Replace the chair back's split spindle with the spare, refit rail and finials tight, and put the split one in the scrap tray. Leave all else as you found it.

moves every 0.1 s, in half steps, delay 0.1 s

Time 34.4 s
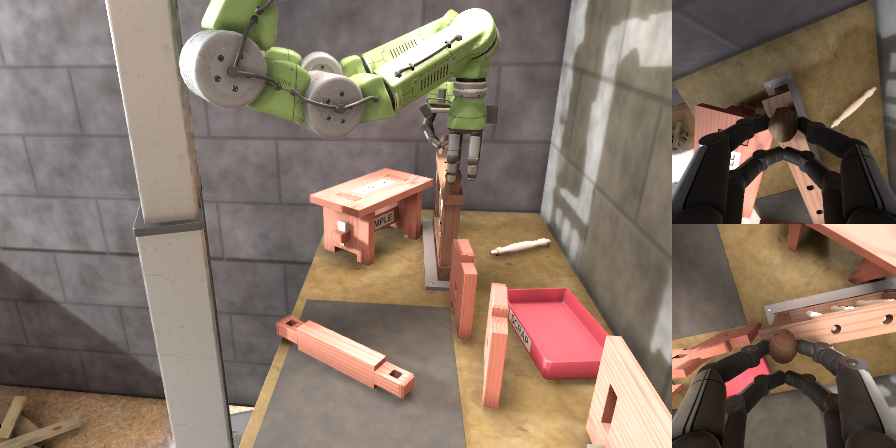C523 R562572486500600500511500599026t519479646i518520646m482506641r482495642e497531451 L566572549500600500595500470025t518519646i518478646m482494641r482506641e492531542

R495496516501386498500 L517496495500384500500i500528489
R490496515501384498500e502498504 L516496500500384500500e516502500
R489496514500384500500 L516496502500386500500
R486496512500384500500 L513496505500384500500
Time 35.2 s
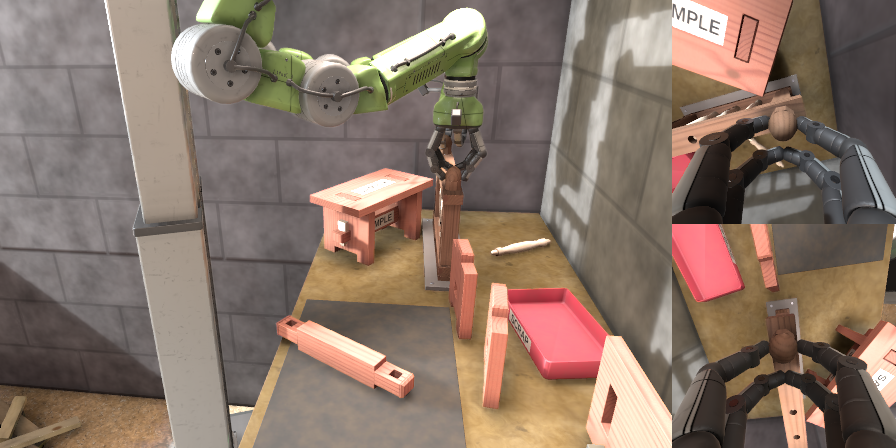C523 R558572491500600500400500503026t518478646i518520647m482506642r482495642e494526451 L571572552500600500522500597025t519519647i518478647m482494641r482506641e498532543

R482496496500384500500e496506499 L502496514500384500500e505498507
R482496494500386500500e497506498 L499496514501386498500e501498506
R483496489500386500500e494506498 L496496515501384498500e498498506
R487498487500386500500e495506496 L493496512501384498500e496500505
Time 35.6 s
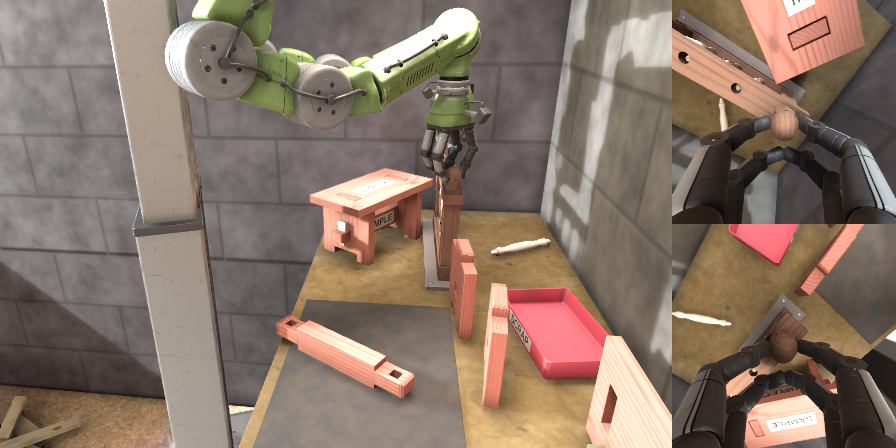C523 R554572489500600500430500429026t518478646i518521647m482506642r482495642e491528450 L570572555500600500444499583025t519521647i518479646m482494641r482506641e498532545

R488498486500384500500e495506496 L490496513500384500500e492498504
R492498484500384500500e495506496 L487496510500384500500e489496504
R496498482500384500500e495522496 L485498506500384500500e484498500
R499496482500386500500e500520497 L483496502501384498500e483496499
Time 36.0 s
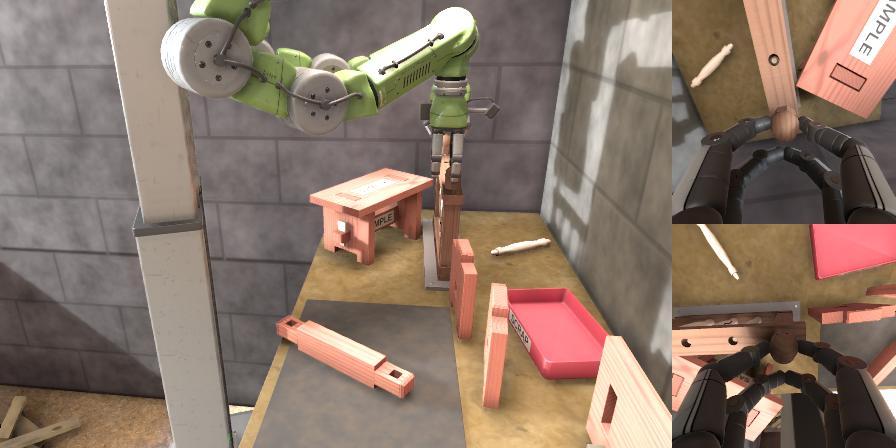C523 R553571486500600500505500400026t518479646i518521647m482506642r482495642e490530448 L568572557499600500401499515025t519521647i518480646m482494641r482506641e495531545

R504494482500384500500e500508497 L483490499501384498500e481494498
R505490487500408500500e503496500 L487488497501410498500e487490497
R501496493500452500500 L493494499500454500500e493492499
L497496500500486500500
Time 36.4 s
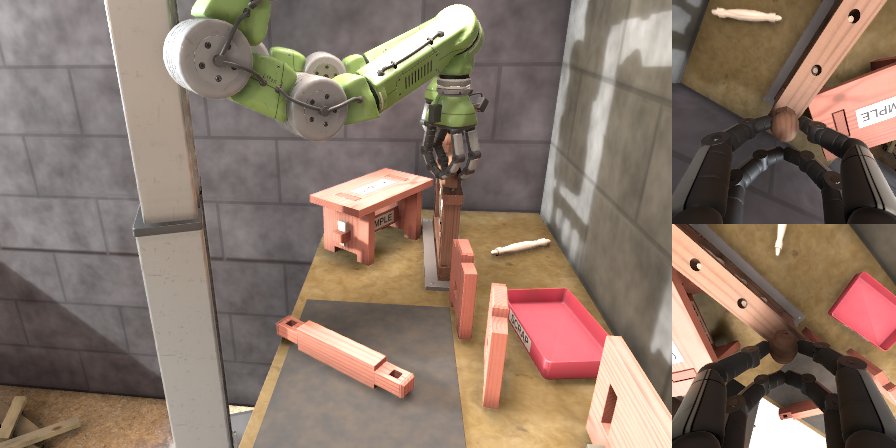C523 R554570483500600500562500422026t518479646i518521647m482506642r482495642e490531448 L565570557499600500411499454025t518521647i518480646m482494641r482506641e493530545

hold
hold
R494480501500504500500 L503478502501504498500
R484468505500510500500 L513464503501510498500
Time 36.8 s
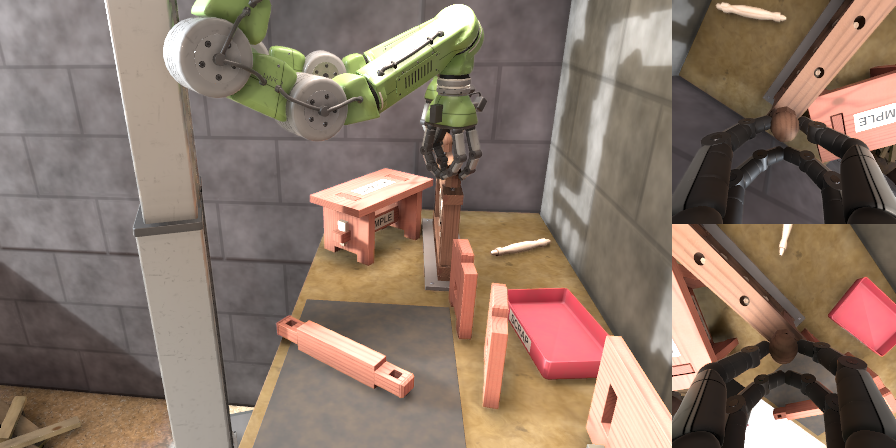C523 R554569484500600500561500421026t518479646i518521647m482506642r482495642e490530448 L566569557499600500411499454025t518521647i518480646m482494641r482506641e493529545

R456488517500532500500e482510494 L546480506500526497500e543464506
R426526526500554500500 L576518504500542500500t500479491i500526489
R414554519499568502500i499472488e451550472 L592544496500550500500e548488504
R417566506500572503500i499472488 L591560487500554500500
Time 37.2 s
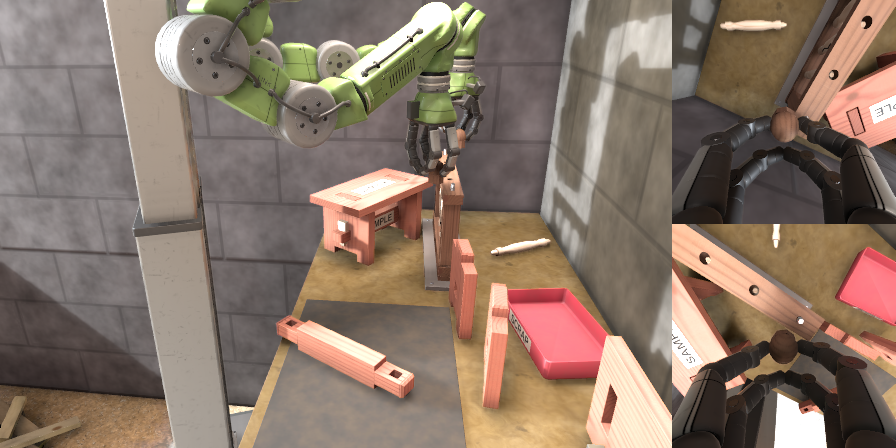C523 R542572488500600499532499405026t518479646i518521647m482506642r482495642e483536445 L579571557499600500403500478025t518520647i518479647m482494641r482506641e505523546

R424580486502574501500i499472488 L575580482498558499500
R437588476500574500500i498472488 L557590479500560497500
R456598476500574500500i498472488 L533606477501560496500
R474604482502574501500i498472488e467534471 L519610479500558497500
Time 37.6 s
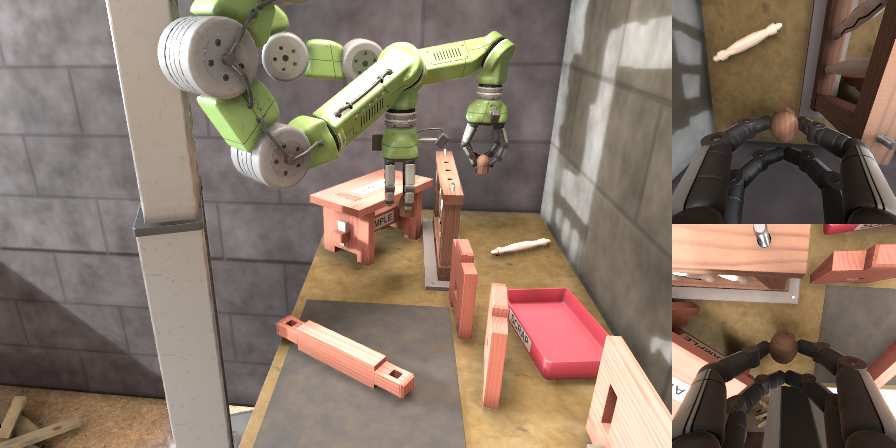C523 R529590484500600500481500402026t518479646i518521647m482506642r482495642e473551436 L592589553499600501402498518025t518520647i518479647m482494641r482506641e516525545

R490610490502574501500i498472488 L509614479498558496500
R501612496500572500500i498472488 L505612481498556496500
R508604499500562500500i498472488 L501608483500548497500
R508594499500550500500i498472488 L501596486500540497500
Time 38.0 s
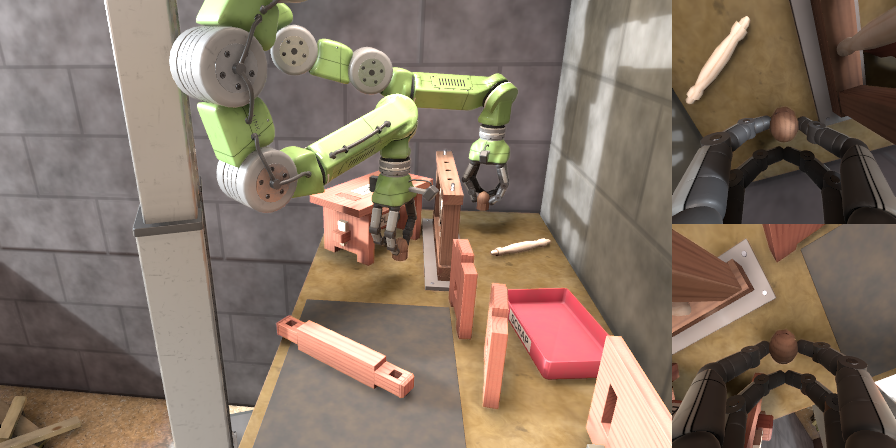C523 R529612483500600500436500423026t518479646i518521647m482506642r482495642e470556434 L594612549499600500415499553025t518520647i518479647m482494641r482506641e520529544

R504570498500532500500i498472488 L500572490500526497500
R498544499500514500500i498472488 L498548493500512497500
R497520500501504498500i498472488 L497522498
Ri498472488
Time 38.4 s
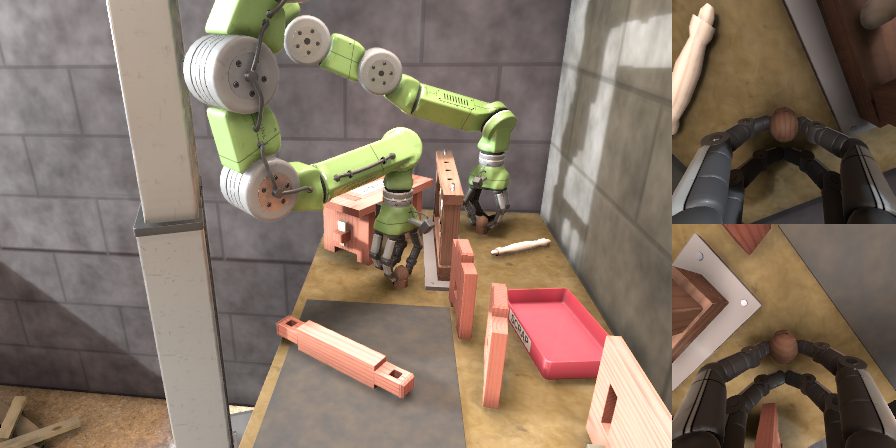C523 R530623483499600500426500433026t518479646i518521647m482506642r482495642e470559434 L594623548500600500422500562025t518520647i518479647m482494641r482506641e524528543

Ri498472488
Ri498472488
Rt501515495i498478492m500492496r500508496 L497498500500502500500t500485494i500520492m500508496r500492496
R498500499t500505499i499492498m500497499r500503499 Lt500495498i500507498m500503499r500497499
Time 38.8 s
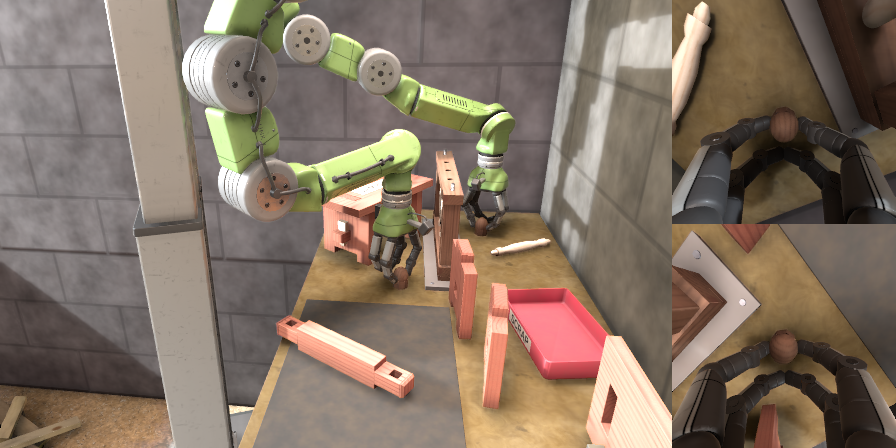C523 R530623483500600500426500433026t518479646i518521647m482506642r482495642e470559434 L594623548500600500422500563025t518520647i518479647m482494641r482506641e524529543

R498500499500502500500t500499500i500501500m500501500r500499500 L497498500500502500500t500501500i500499500m500499500r500501500
Rt499499500i500501500m500501500r500499500 Lt500501500m500499500r500501500
Rt500499500i500502500m500502500r500498500 L497498500500500500500t500502500i500499500m500498500r500502500
R497500500500498500500t500498500i500502500m500502500r500498500 Lt500502500i500498500m500498500r500502500
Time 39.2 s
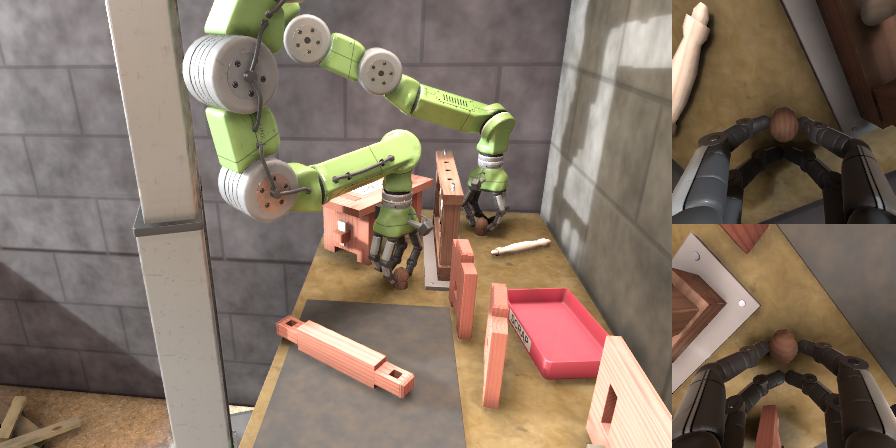C523 R530623483500600500425500434031t518476647i518523647m482508642r482493642e470559434 L594623548500600500423500563030t518522647i518477647m482492642r482507642e524528543

R497496500t500495499i500505499m500508501r500492501 L498496499500498500500t500505500i500495500m500492501r500508501
R500480500t500489499i500510499m500519503r500480503 L498478499t500510500i500490500m500481504r500519504
R500460500t500492500i500508500m500519504r500479504 L498456499t500508500i500492500m500480504r500520504
R499440502500504500500t500496500i500505500m500516503r500483503 L496438499500498500500m500484503r500516503
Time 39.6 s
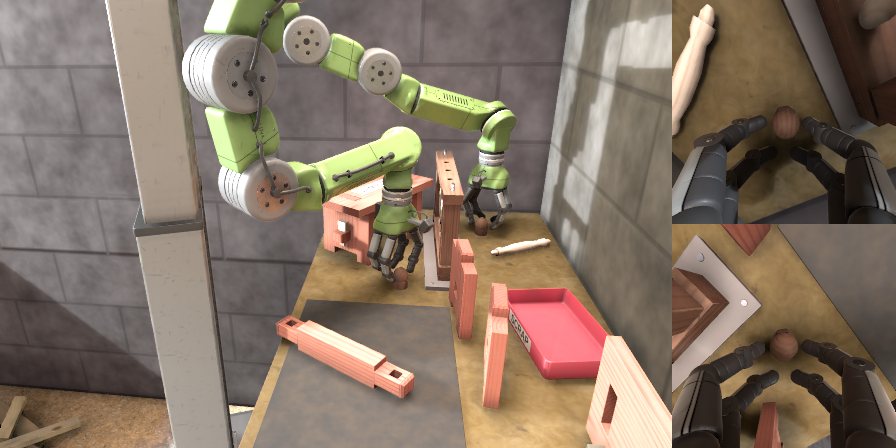C523 R530619483500600501426500433047t518468646i518531646m482523645r482478645e470558434 L594619548500600500422500563046t518531647i518469647m482478645r482522645e522529543

R498426503500510500500 L500424497500494500500m500491502r500509502
R499412507500520500500m500505501r500495501 L508410496500488500500m500495501r500505501
R503400512501532498500 L514398495500480500500
R505394516501540498500 L509392495502474501500
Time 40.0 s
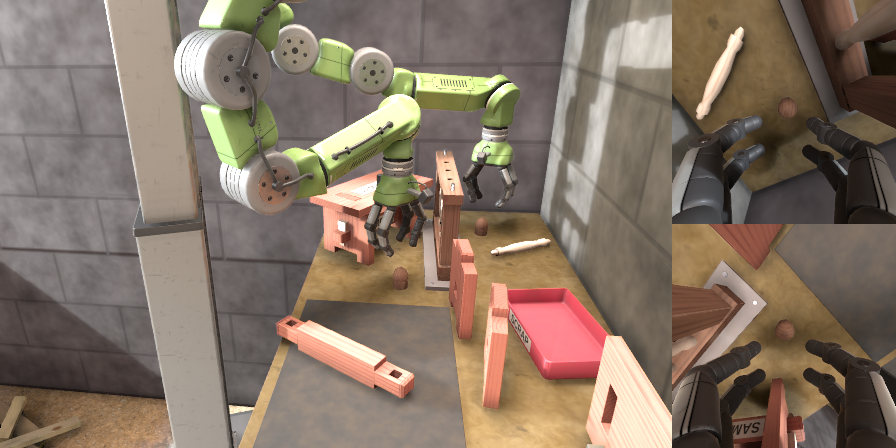C523 R530602484501600501417501444049t518467646i518532647m482531646r482469647e472555435 L596602547501600500417501556049t518532647i518468647m482469647r482531647e519527543

R508394516500544500500 L501392496500472503500
R515396514500546500500 L478398498499472502500
R527398511503546500500 L456402504500472500500
R549414508502546501500 L429418510502472501500
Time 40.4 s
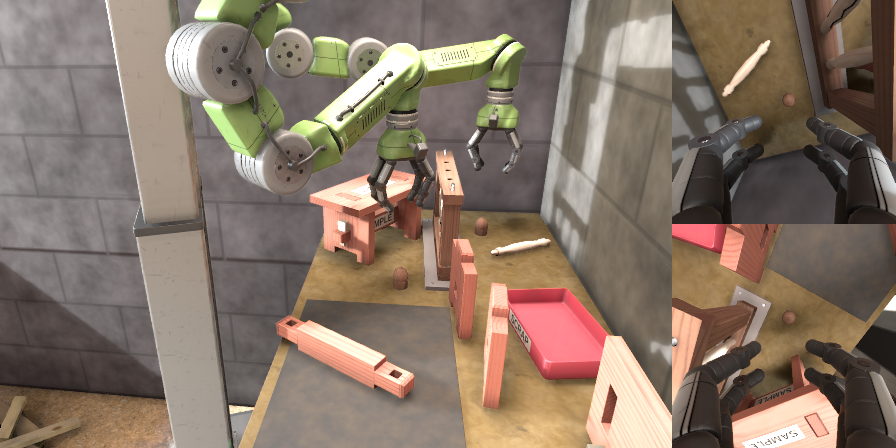C523 R534580487502600502404503473049t518467646i518532646m482532647r482468647e478547440 L593580547501600500408501538049t518532647i518467647m482468647r482531647e515523542

R573432504499546502500 L412434512500472503500
R593460504499546502500 L401462514498472503500
R599484506499542502500 L401488514499474502500
R579516506499532502500 L417520512500480503500
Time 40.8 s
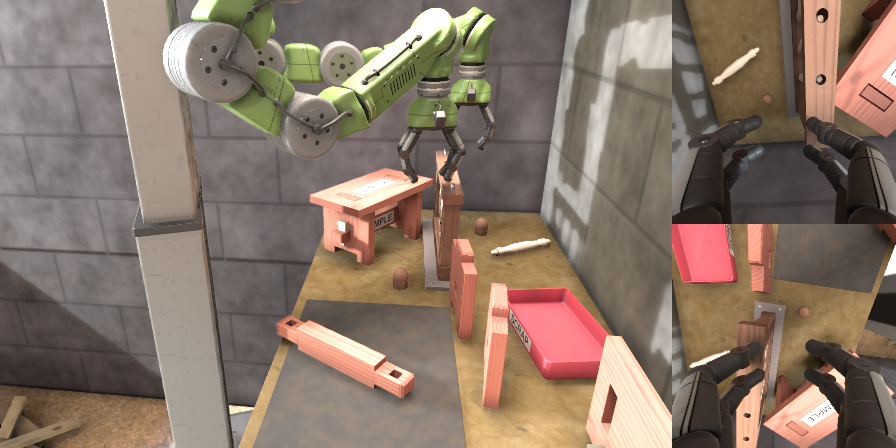C523 R554571488499600501400499508049t518467646i518532646m482532647r482468647e491537449 L572571550502600500402502518049t518532647i518467647m482468647r482531647e498526543

R550538504498520499500 L447542507502486504500
R522548502 L473550502
R506542499e503526502 L487544500500498503500e492516501
R498526499 L496526499
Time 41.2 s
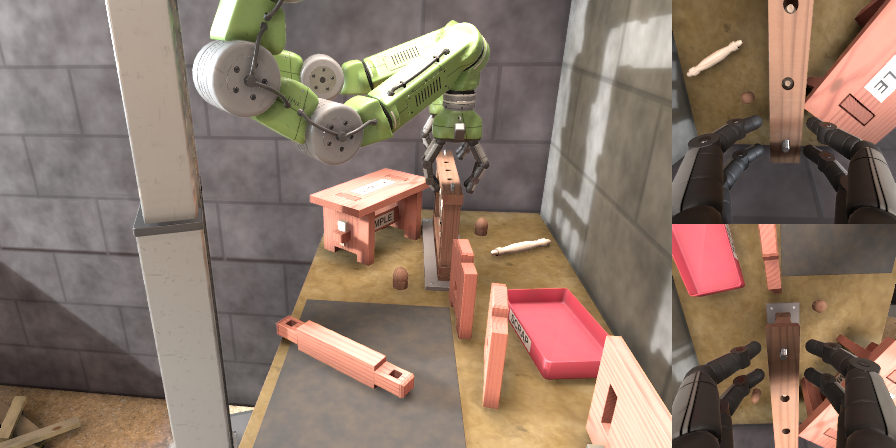C523 R558580489500600500401500514049t518467646i518532646m482532647r482468647e496543452 L567580551500600500401500514049t518532647i518467647m482468647r482531647e491532542

Re489466494
Re492464497
R497498500500500500500
hold
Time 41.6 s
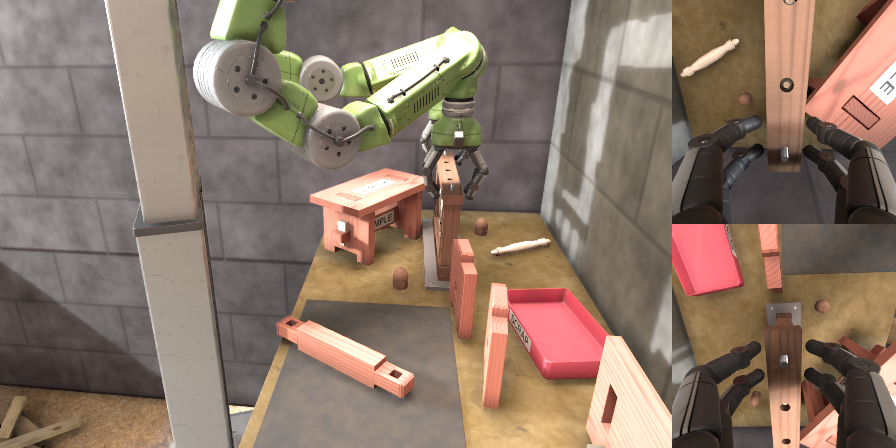C523 R558581489500600500401500514049t518467646i518532646m482532647r482468647e495543451 L567581551500600500401500514049t518532647i518467647m482468647r482531647e491532542

hold
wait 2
Rt500505500i500495500m500494500r500506500 Lt500494500i500506500m500506500r500494500
Rt500511500i500489500m500489500r500512500 Lt500488500i500512500m500511500r500489500
Rt500511500i500488500m500488500r500512500 Lt500488500i500513500m500512500r500488500
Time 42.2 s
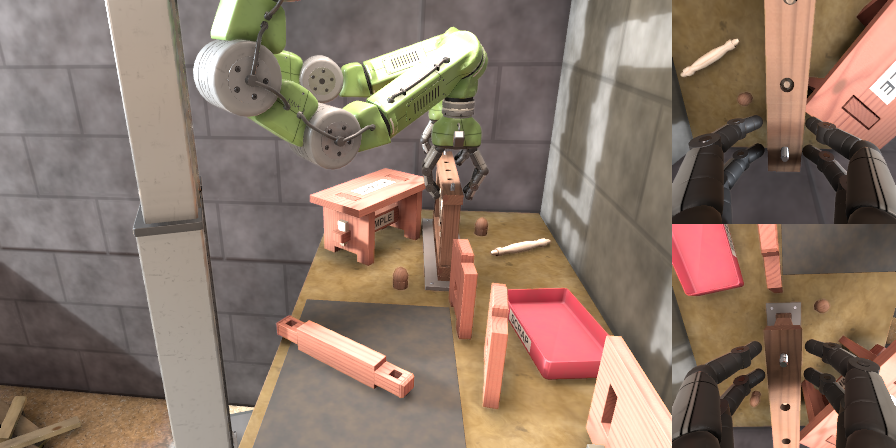C523 R558581489500600500401500514040t518472646i518528647m482527647r482473647e495543451 L567581551500600500401500514039t518527647i518472647m482473647r482527647e491532542

Rt500504499i500494498m500493498r500507498 Lt500490497i500515496m500515496r500485496
Rt500518493i500473489m500471488r500529488 Lt500475489i500534483m500535483r500464483
Rt500533483i500454472m500453471r500548470 Lt500462477i500551464m500552464r500448464
Rt500540476i500447462m500446460r500555459 Lt500460475i500553461m500553460r500446460
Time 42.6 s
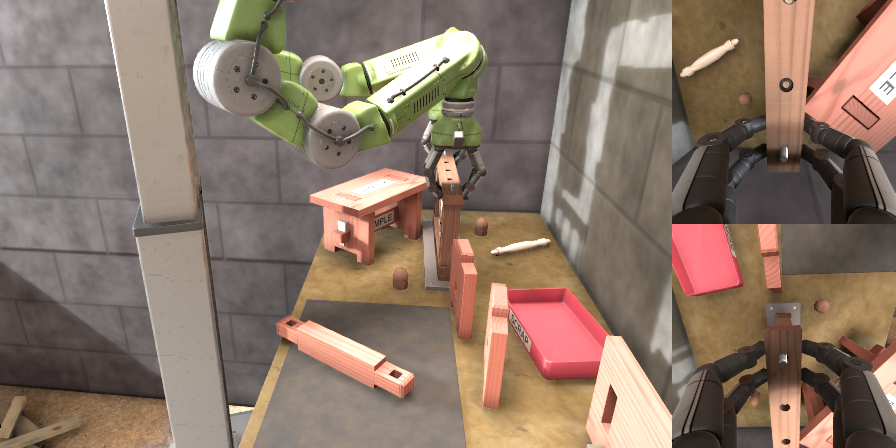C523 R558581489500600500401500514032t518476646i518524646m482524646r482476646e495543451 L567581551500600500401500514031t518524646i518477646m482477646r482524646e491532542

Rt500539477m500447461r500554460 Li500552463m500552462r500447461
R498494499i500448464m500447462r500553462 L498492499t500461477r500447462
R498488499t501538478 L498486499
R498482499 L498478499
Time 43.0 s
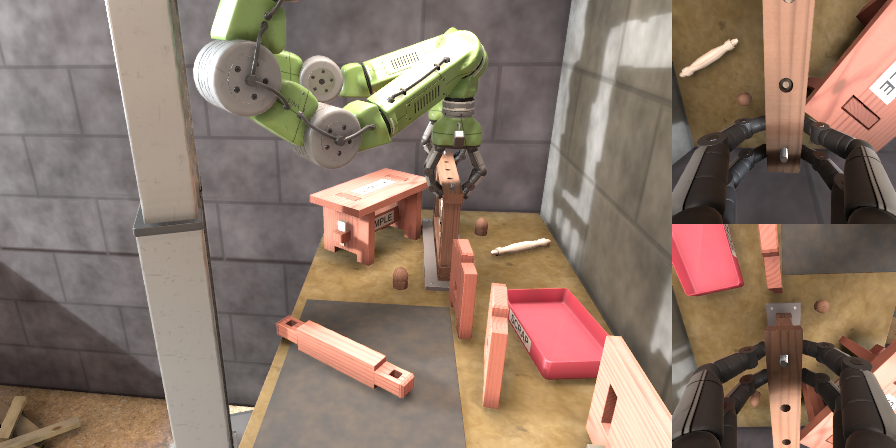C523 R558580489500600500401500514031t518477645i518524645m482524646r482477646e495543452 L567581551500600500401499514030t518523645i518477646m482477646r482523646e491532542

R496478499 L498472499
R496478499 L498470499
R497478498 L498472499
R497478498 L498466499
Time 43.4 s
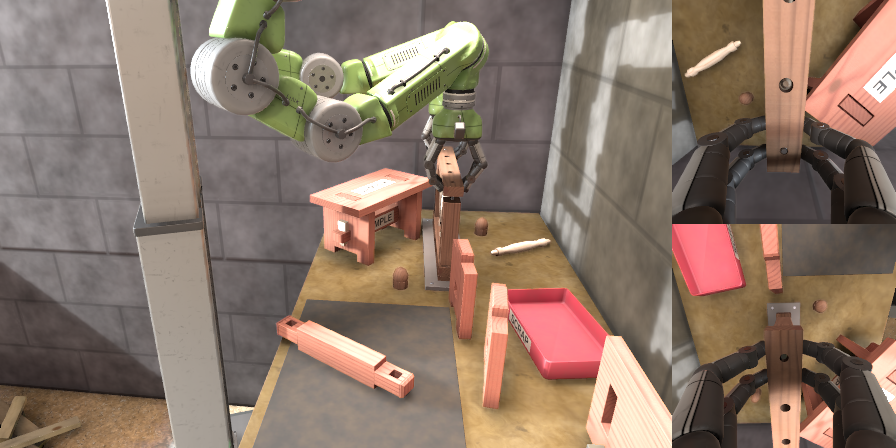C523 R558576489500600500401500513031t519477645i518524645m482524646r482477646e495540452 L567577551500600500401500514030t518523646i518477646m482477646r482523646e491530542

R497476498 L498464499
R498472499 L498462499
R497470498 L497462498
R497468498 L496464499
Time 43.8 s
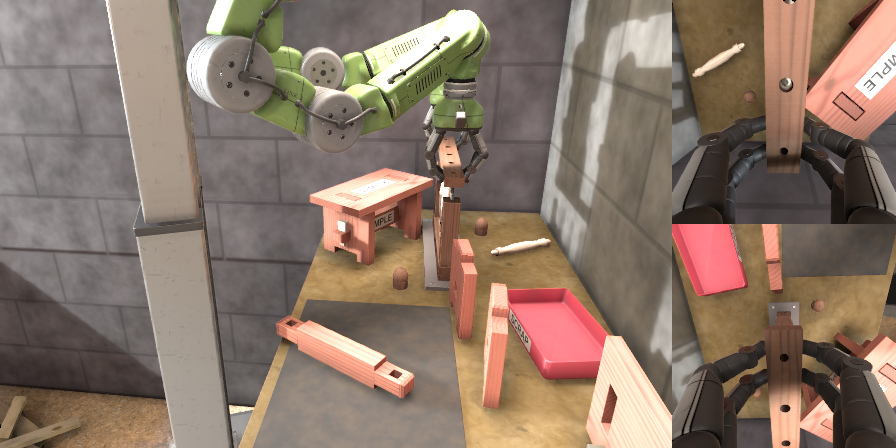C523 R558571489500600500401500513031t519477645i518524645m482524645r482477646e496536452 L567570551500600501401500514030t518523646i518477646m482477646r482523646e492526542

R498470499 L496470499
R500476500 L499478502
R498488499e498476499 Le506496502
L497500500
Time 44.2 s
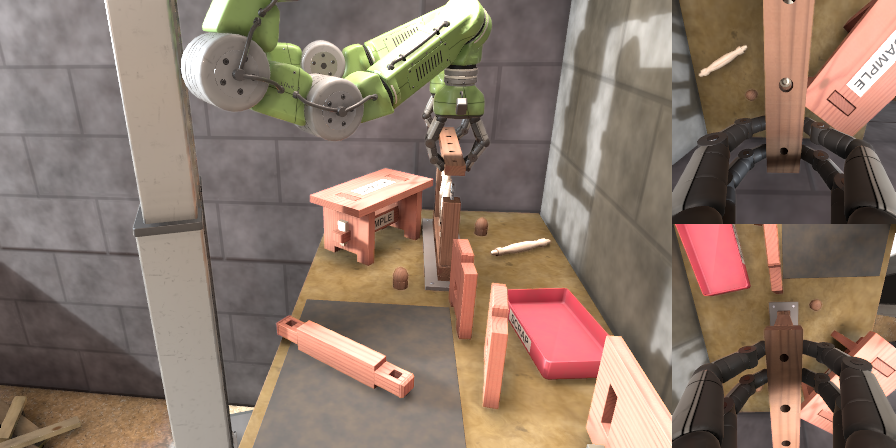C523 R558566489500600501401500513031t519477645i518524645m482524646r482477646e496531452 L567566550500600501401500514030t518523645i518477646m482477646r482523646e493524542

hold
hold
R498498499500502500500t500521492i500469487m500468486r500532486
Rt500501500i500499500m500499500r500501500
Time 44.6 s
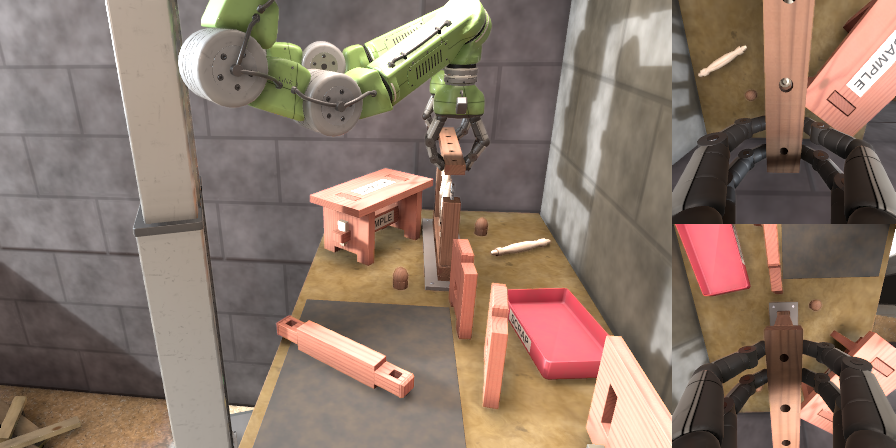C523 R558566489500600500401500514031t519477645i518524645m482524646r482477646e496530452 L567566551500600501401500514030t518523645i518477646m482477646r482523646e493524542

Rt500499500i500501500m500501500r500499500
Rt500499500i500501500m500501500r500499500
Rt500499500i500501500m500501500r500499500
R496494499t500498500i500501500m500501500r500498500
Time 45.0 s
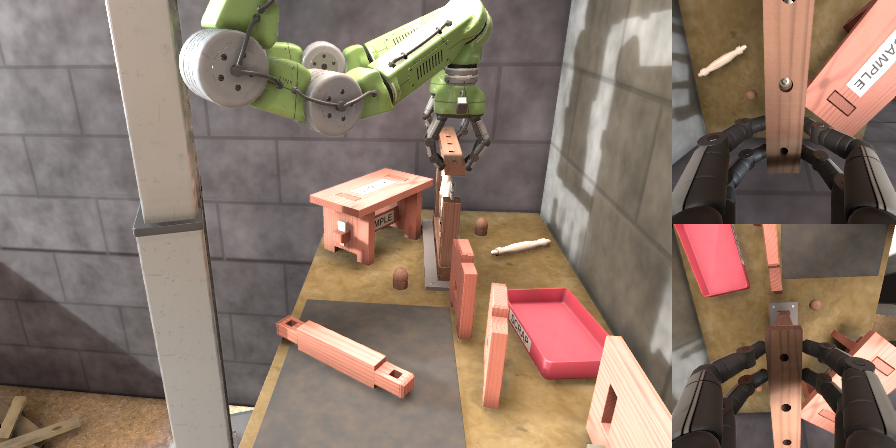C523 R558566489500600500401500514036t519474646i518527646m482527646r482474646e496530452 L567566551500600501401500514030t518523645i518477646m482477646r482523646e493524542

R496480499502500494500t500497500i500502500m500502500r500497500
R496462502506500489500
R500450520507500488500i500502500m500502500r500497500
R502448542506500489500t500499500i500502500m500502500 L496496499498502499500
